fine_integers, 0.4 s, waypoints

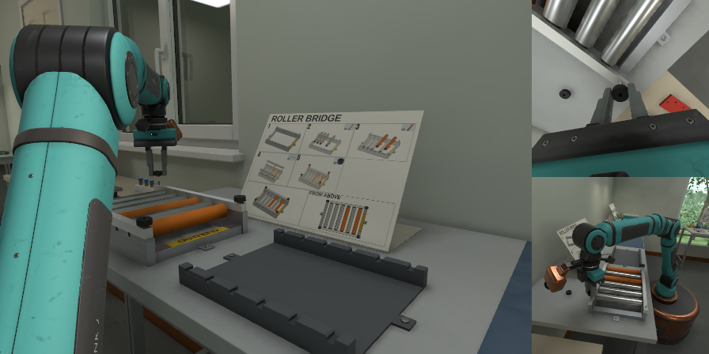R 786 457 104, 0 0 -100, -53 85 -1, 25. Camera 14 -207 248, 91 39 -16, 39 -92 -1
78627,45705,10430,-8715,30154,-83,2501

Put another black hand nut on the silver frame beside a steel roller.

78590,45698,9405,-8715,30157,-82,0
